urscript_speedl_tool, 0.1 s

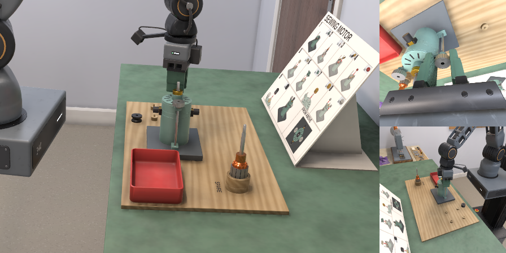R 11 469 1349, 0 100 0, 16 0 99, 25. Base. Camera 1409, 3 39 92, 100 -8 0

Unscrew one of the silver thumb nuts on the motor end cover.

speedl(in_tool([0.000, 0.000, 0.000, 0.00, 0.00, 1.97]), a=5)
rq_move(146)
set_base([0.000, 0.000, 0.00])
